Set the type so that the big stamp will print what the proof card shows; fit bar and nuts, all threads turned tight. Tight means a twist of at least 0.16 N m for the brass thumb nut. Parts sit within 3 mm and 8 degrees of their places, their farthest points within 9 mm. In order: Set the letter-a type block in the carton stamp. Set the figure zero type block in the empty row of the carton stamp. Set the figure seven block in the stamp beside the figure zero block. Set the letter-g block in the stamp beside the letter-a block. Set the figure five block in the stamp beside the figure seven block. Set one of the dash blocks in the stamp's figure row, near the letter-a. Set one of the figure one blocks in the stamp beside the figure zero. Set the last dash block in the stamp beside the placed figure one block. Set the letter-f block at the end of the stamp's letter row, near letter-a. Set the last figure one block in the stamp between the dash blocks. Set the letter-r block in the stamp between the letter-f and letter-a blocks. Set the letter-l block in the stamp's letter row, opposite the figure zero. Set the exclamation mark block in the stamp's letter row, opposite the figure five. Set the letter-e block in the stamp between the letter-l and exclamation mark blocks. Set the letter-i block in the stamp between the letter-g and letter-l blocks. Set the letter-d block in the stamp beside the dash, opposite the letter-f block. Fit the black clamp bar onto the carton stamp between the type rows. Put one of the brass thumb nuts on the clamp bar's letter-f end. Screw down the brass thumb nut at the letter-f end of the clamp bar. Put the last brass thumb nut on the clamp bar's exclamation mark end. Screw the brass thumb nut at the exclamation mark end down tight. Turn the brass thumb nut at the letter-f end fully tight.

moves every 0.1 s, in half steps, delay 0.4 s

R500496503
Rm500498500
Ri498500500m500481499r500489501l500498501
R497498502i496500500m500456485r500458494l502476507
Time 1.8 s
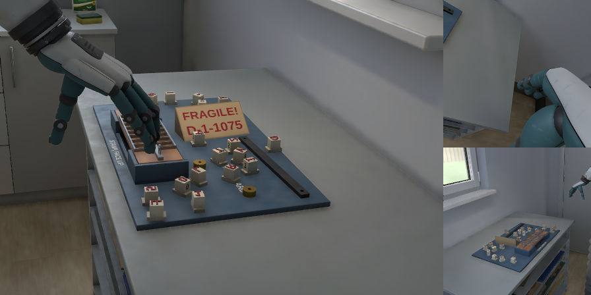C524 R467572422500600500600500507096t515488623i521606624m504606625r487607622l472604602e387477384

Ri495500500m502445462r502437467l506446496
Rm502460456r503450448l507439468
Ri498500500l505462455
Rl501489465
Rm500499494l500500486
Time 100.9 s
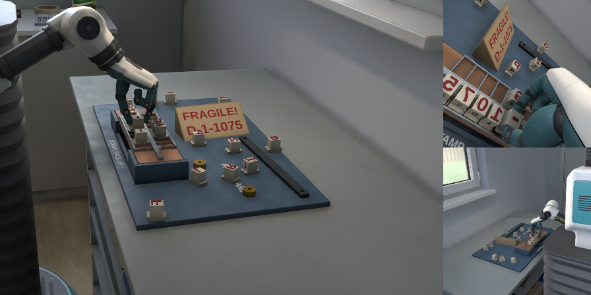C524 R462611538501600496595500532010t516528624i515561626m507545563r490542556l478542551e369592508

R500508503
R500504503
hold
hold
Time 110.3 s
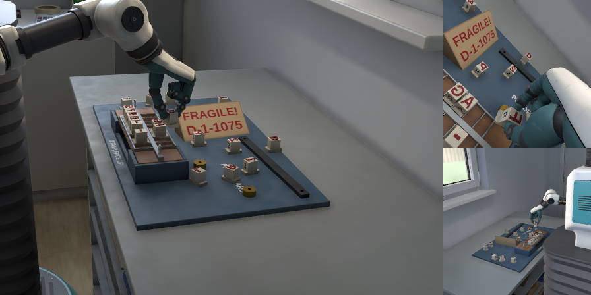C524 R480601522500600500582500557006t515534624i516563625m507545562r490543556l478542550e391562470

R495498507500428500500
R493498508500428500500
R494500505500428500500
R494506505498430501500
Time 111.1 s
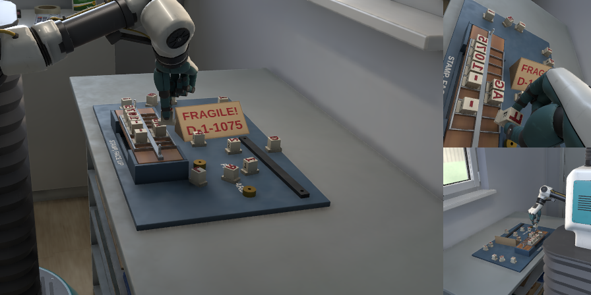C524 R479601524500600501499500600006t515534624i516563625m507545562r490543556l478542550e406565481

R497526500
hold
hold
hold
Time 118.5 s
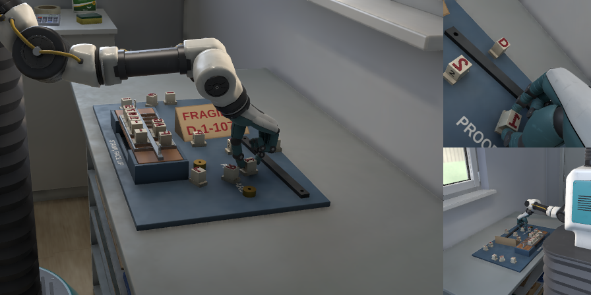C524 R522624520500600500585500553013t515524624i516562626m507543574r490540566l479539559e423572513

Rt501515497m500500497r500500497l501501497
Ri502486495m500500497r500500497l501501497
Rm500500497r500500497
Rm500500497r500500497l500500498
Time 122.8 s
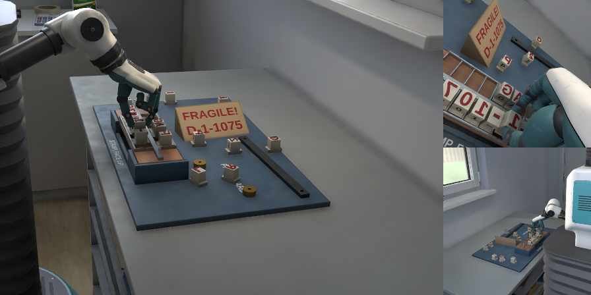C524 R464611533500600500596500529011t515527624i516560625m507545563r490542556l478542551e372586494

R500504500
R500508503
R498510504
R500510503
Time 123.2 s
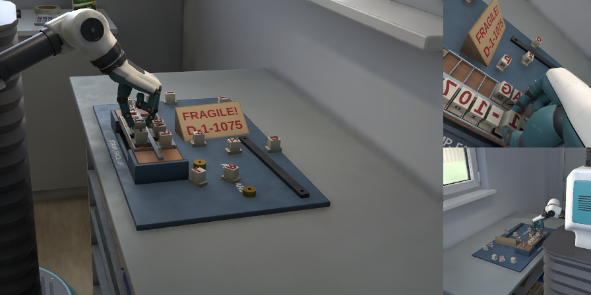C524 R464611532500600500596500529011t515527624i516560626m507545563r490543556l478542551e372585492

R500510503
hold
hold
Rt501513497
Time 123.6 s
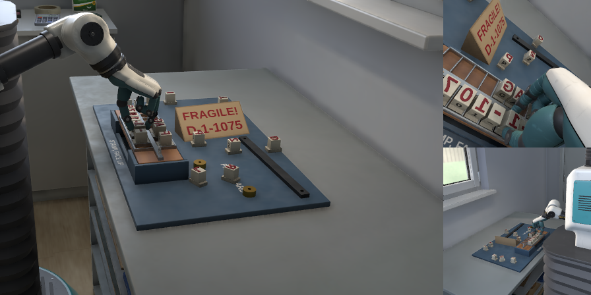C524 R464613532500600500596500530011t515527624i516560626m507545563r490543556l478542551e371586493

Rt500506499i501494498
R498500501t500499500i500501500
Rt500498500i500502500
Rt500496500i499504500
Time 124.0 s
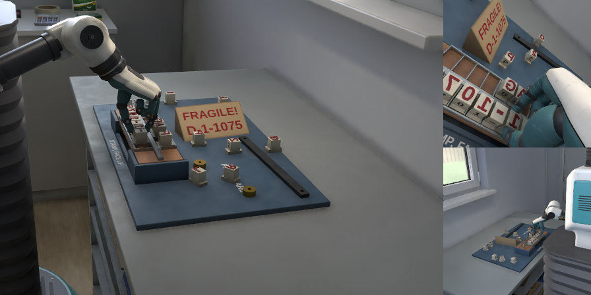C524 R464614532500600500596500530011t515527624i516560626m507545563r490543556l478542551e371586494

R497496500t500495500i499508500m500500502r500499502l500499502
R494492499t500498500m500497504r500499503l501498503
R494480502t500502500m499499507r500500505l501498506
R497466502i500501500m499500504r500500505l500499504
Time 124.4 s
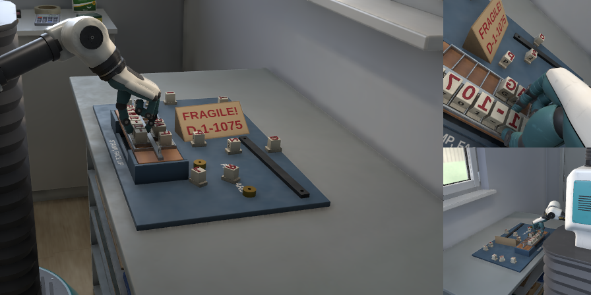C524 R464614532500600500596500530015t515524624i515563626m507545563r490543556l478542551e370586493

R500458503m500500503r500499503
R501462504m500500502r500500502l500500502
R501476504m500500502r500500502
R500488503498500501500m500500502r500500502l501500502
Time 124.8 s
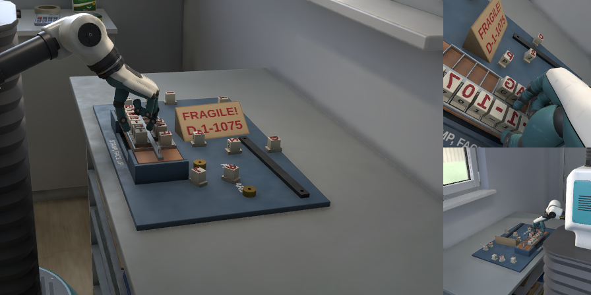C524 R463612532500600500596500529018t515523624i515570626m506543569r490542560l479540555e370585492

R500496503m500500502r500500502
Rm500500502
Rr500499501
R509498498500504500500t500493500i500507500m500501502r500499501
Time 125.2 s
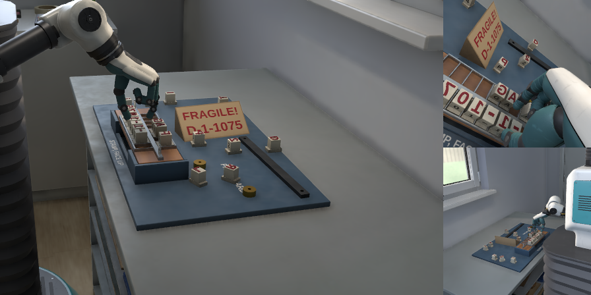C524 R463606532500600500596500529017t515524624i515570626m506543571r490541563l478540558e373583488

R523496494500512500500l500499501
R546496484500524500500
R571498474502538499500
R594498464500548497500
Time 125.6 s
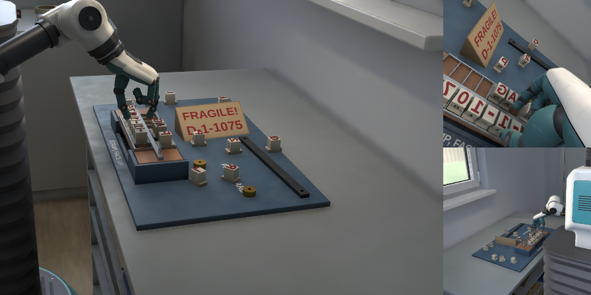C524 R464606531499600500596501529019t515523624i515571626m506543573r490541565l479540559e374583488

R606498460499554498500
R609496457499558498500
R611496456500560500500
R611500456500560500500
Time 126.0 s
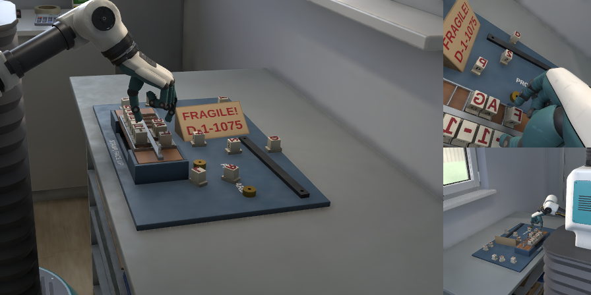C524 R474606527500600501599500511028t515518624i515577626m506543574r490540566l478539560e379585493

R606504457497558500500
R590516465497548500500
R563530476499534498500
R533542487499520498500
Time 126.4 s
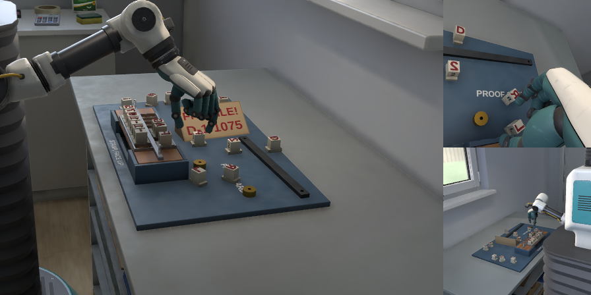C524 R495606518500600501596500472028t515518624i515577626m506543574r490540566l478539560e396587506

R511544494
R500532497
R497514500
R497502502
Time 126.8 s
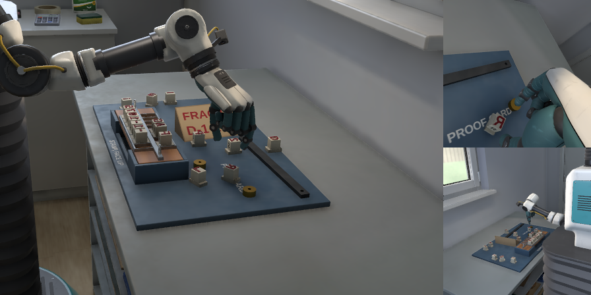C524 R511611511499600501584501446028t515518624i515577626m506543574r490540566l478539560e412582517

hold
hold
R498496501
hold
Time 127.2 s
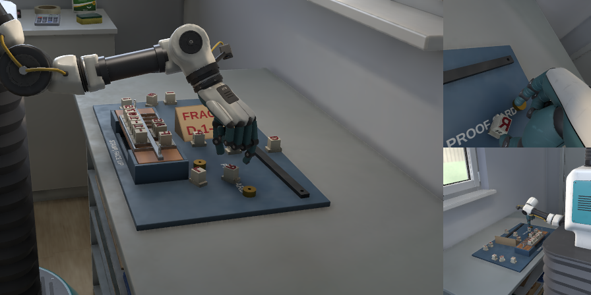C524 R512616511500600500583500444028t515518624i515577626m506543574r490540566l478539560e412582519

R497504500t500505500i500493499
R496518498500502500500
R496532498t500505500i500494500
R497534500t500504500i500496500
R496526501499500498500t500504500i500496500
R496512501t500504500i500495500
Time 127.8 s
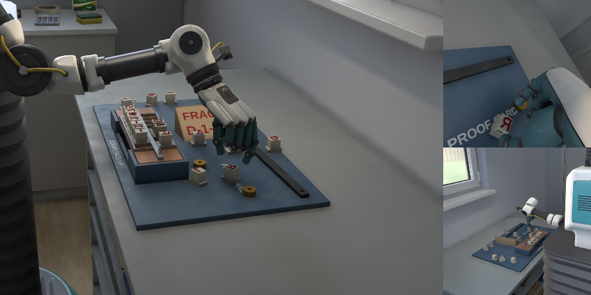C524 R512617511500600500583500444026t515518624i515575626m506543574r490540566l478539560e412582520

Rt499504500i500495500
Rt499504500i500495500
R498496501t500504500i501495500
Rt500501500i500499500
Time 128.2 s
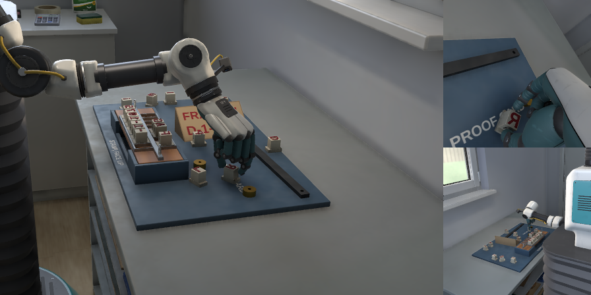C524 R512624510500600500582500443017t515524624i515569625m506543574r490540566l478539560e411583520

Rt501506498i501494498m500500499l501501499
Rt501511497i501489497m500500497r500500497l501500497
Rt502514496i502486496l501500497
Ri502487496m500500497r500500497l501500497
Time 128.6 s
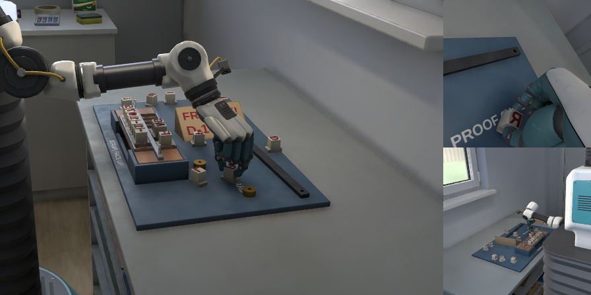C524 R512624510500600500582500443011t515528625i515564626m506543574r490540566l478539560e411583520

Rt501515496i502486495m500500497r500500497l501500497
Rm500500497
Rm500500497r500500497l500500498
Ri502487496m500500497r500501497l500500498
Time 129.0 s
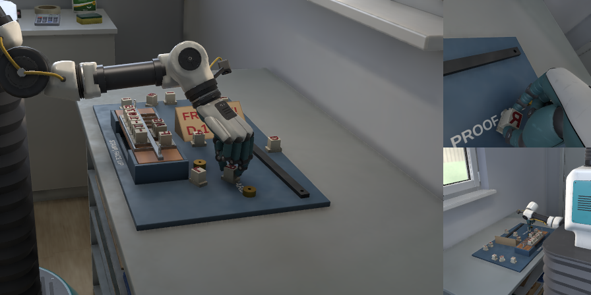C524 R512624510500600500582500443009t515529624i515562625m507544572r490540563l479539557e411583521

hold
R496494501m500500497r500501498l500501498
R494494499
hold
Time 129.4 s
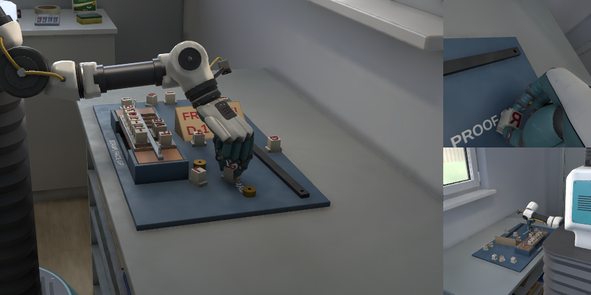C524 R512624510500600500582500443009t515529624i515562625m507544568r490540560l479539554e411583521

Rm500501498r499501499l500501499
hold
hold
R498480501r500501499l500501499
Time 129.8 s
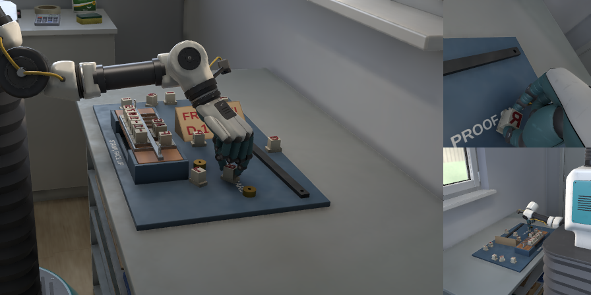C524 R512624510500600500582500443009t515529624i515562625m507544565r490541558l479540552e410583520

R498460501
R498432501
R494416502500498500500
R485412510500490500500
R469422519501480502500
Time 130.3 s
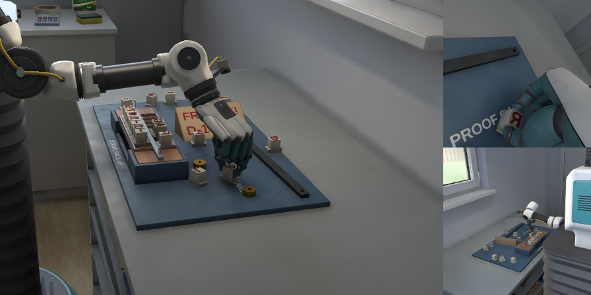C524 R512622510500600500582500443010t515529624i515562625m507545563r490542556l478541551e411583520

R447444529500464503500
R426462538498448501500
R412480546500438500500
R407490550500434500500
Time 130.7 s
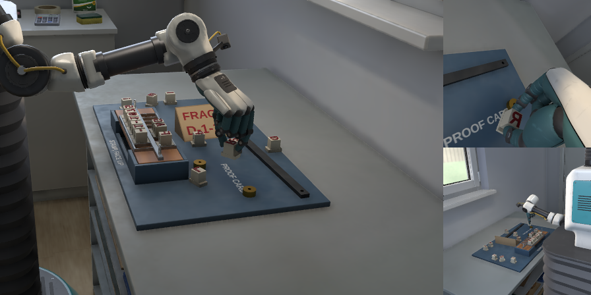C524 R510607511501600500585500447009t515529624i515562625m507545563r490543556l478542551e411582516

R408498552501434502500
R410502551501436502500
R421508545501444502500
R436516538503454500500
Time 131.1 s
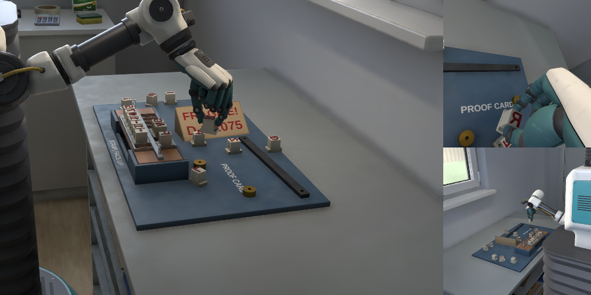C524 R496601519500600499598500479009t515529624i515562625m507545563r490543556l478542551e399585505

R461528525503472500500
R481538512501486502500
R495538507
R500532503
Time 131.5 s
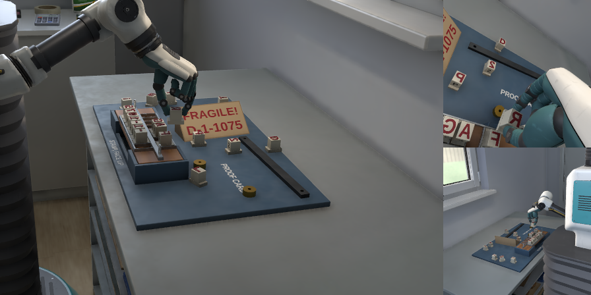C524 R481601527500600499599500516009t515529624i515562625m507545563r490543556l478542551e389584496

R501518502
hold
hold
hold
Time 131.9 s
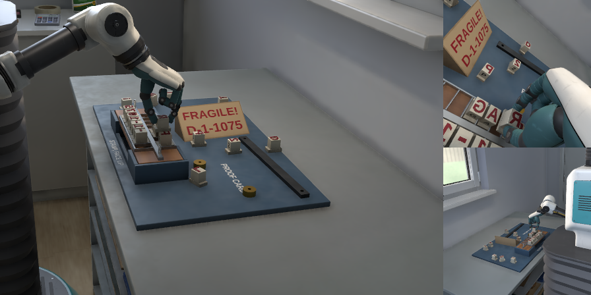C524 R476608530500600500596500529009t515529624i515562625m507545563r490543556l478542551e383585494

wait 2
R501498504
hold
Rt502514496
R501496502
hold
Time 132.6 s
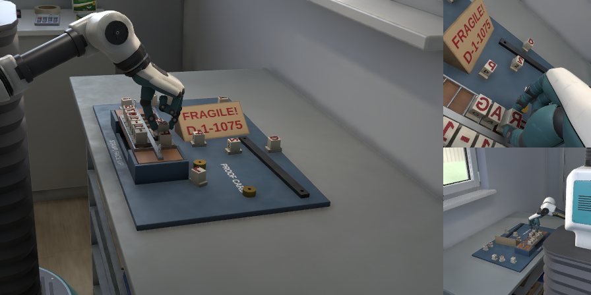C524 R476611530499600500596500529009t515529624i515562625m507545563r490543556l478542551e382586495

hold
R498498501
R498500501499502498500
R498504501
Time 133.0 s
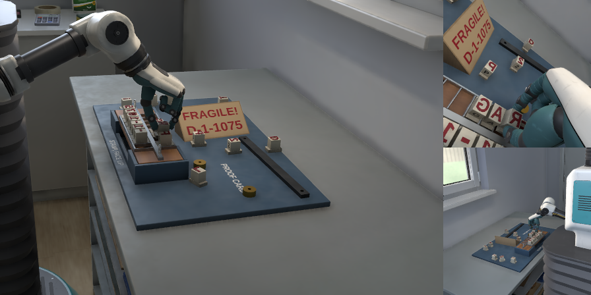C524 R476611530499600500596500529010t515529624i515562625m507545563r490543556l478542551e382586495

R500508503500502500500
R500510503
R500510503
R498508501
R500498503
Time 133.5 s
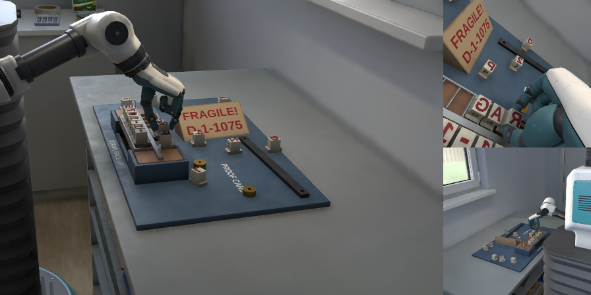C524 R476611530500600500596500528009t515529624i515562625m507545563r490543556l478542551e382586496

hold
hold
hold
hold
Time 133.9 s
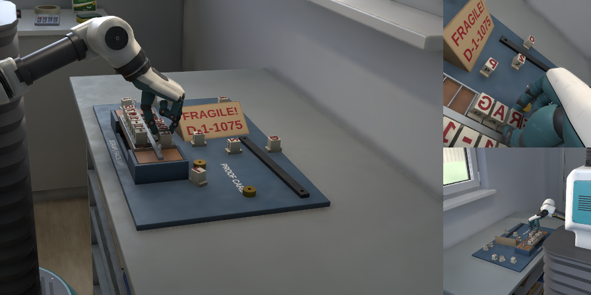C524 R476614530500600500596500527010t515529624i515562625m507545563r490543556l478542551e381587497

hold
R500490500
R500486500
R498486501
R498488504
hold
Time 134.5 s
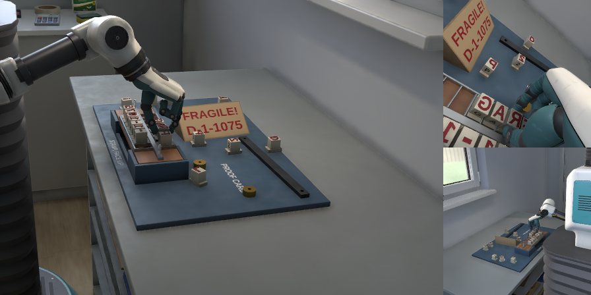C524 R476613530500600500596500527010t515529624i515562625m507545563r490543556l478542551e381587496

hold
hold
hold
R501500502
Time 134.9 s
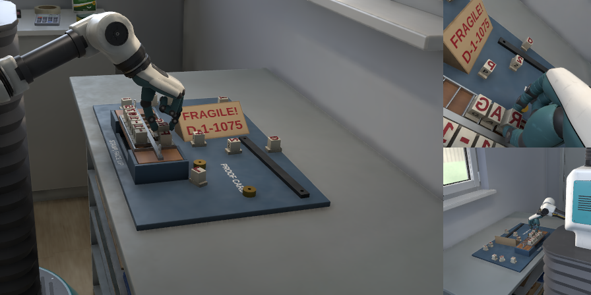C524 R476611530500600500596500528010t515529624i515562625m507545563r490543556l478542551e382586496

R500502500500498500500
R498506501
R498508501
R500510503
R500510503
R500508503
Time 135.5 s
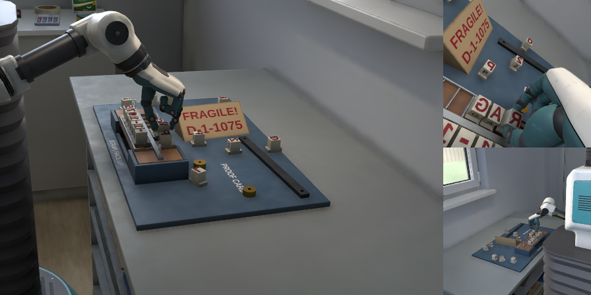C524 R476611530500600500596500528010t515529624i515562625m507545563r490543556l478542551e382586496

hold
hold
hold
R498498501t501507498i501494498
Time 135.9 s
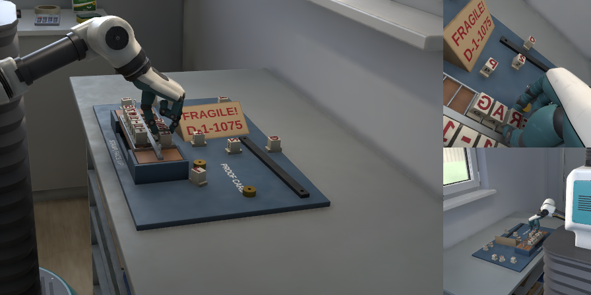C524 R476613530500600500596500528010t515529624i515562625m507545563r490543556l478542551e381586496

Rt500499500i500501500
Rt500498500i500502500
Rt500496500i500504500
R498496501
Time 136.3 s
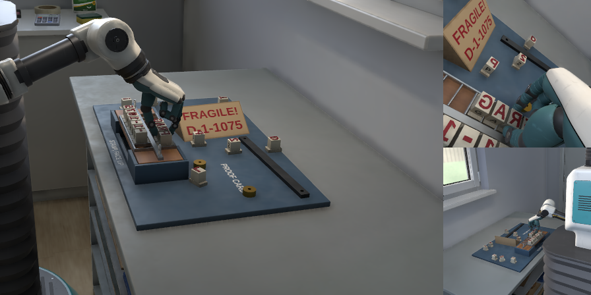C524 R476614530500600500596500528010t515529624i515562625m507545563r490543556l478542551e381587496

R500492503i500503500m500500501r500500501l500500501
R500478503i500502500m500499505r500500503l500499504
R500464503m500498507r500499503l501497504
R500458503m500499507r500498506l501499504
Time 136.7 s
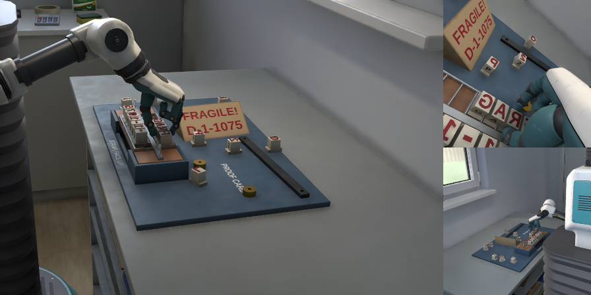C524 R476614530500600500596500528015t515526624i515566625m507545563r490543556l478542551e381586496

R500462503m499500506r500499504
R500474503r500500504l500500502
Rr500500502l500500502
Rm500500501r500500502
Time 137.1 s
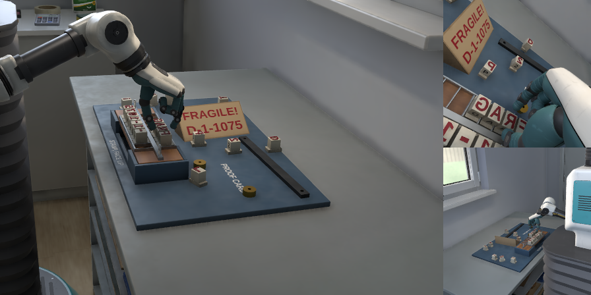C524 R476610530500600500596500528016t515525624i515568625m507543569r490542559l478540554e382585495

Rm500500501r500500502l500500502
hold
R505498493500496500500t500495500i500506500r500499501
R516498482500488500500r500499501l501500501
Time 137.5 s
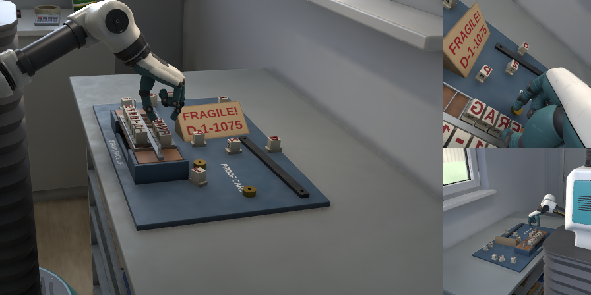C524 R476606530500600500596500528017t515524624i515569625m506543573r490541564l478540557e384584493

R533498461499478498500
R551498439499466498500l501499501
R566500422500458500500
R574504413502454499500
R566514422502458499500
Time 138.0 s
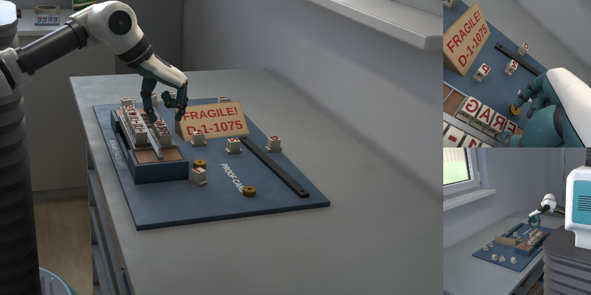C524 R479606526500600500594500535024t515520624i515574625m506543574r490540566l479540559e386578485

R548528444502468499500
R526538472500480500500
R510542490
R500532500499498498500
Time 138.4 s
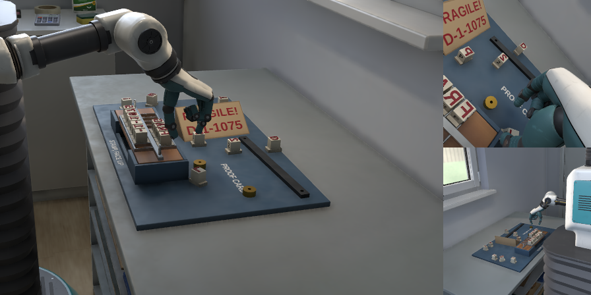C524 R491607512500600500581500558024t515520624i515575625m506543574r490540566l479539560e394565474

R497518502
hold
hold
R498496501
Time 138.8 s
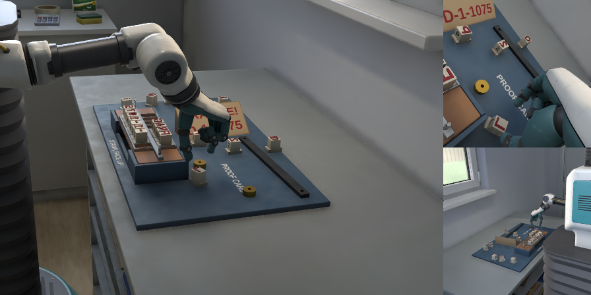C524 R496615506500600500574500568024t515520624i515575625m506543574r490540566l479539560e400566478

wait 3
R496496501
hold
R498496501
hold
hold
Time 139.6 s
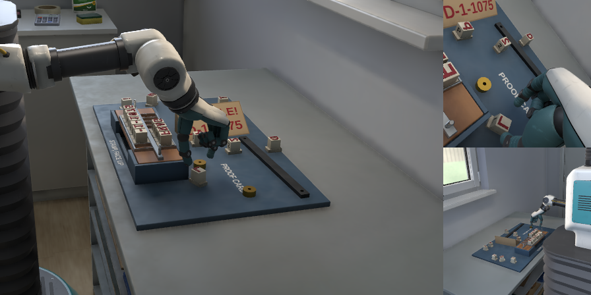C524 R496616506500600500574500568024t515520624i515575625m506543574r490540566l479539560e400567479

R498512501t500505500i499495500
R500528503500498500500
R500538503i500495500
R500534503500496500500t500504500i500494500
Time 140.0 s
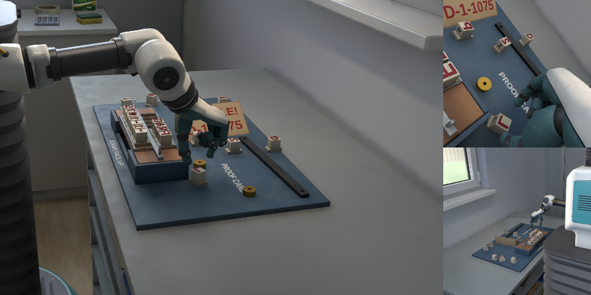C524 R496616506500600500574500568024t515520624i515575625m506543574r490540566l479539560e400567479

R500520503
Rt500503500i500494500
Rt500503500i500494500
Rt500503500i501494500
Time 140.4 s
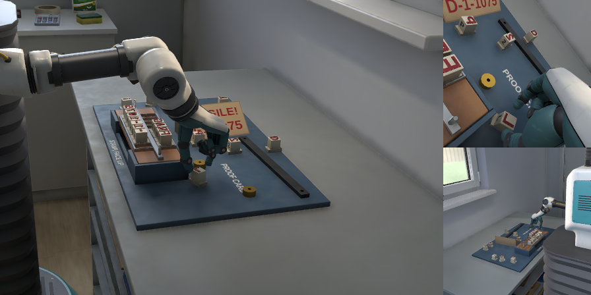C524 R496621506500600500573500568018t515524624i515570625m506543574r490540566l479539560e400570482

Rt500504500i501494500
Rt500504500i501494500
R498498501t500503499i500495498
Rt500508497i501491496m500500498r500501498l500500498
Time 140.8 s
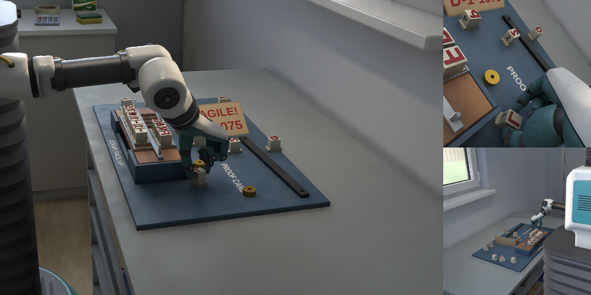C524 R496624506500600500572500569011t515528624i515564626m506543574r490540566l479539560e401571483

Rt501514496i502486495m500500497r500500497l501500497
Rm500500497r500500497
Rt502515496m500500497r500500497l501500497
Ri502487495m500500497r500500497
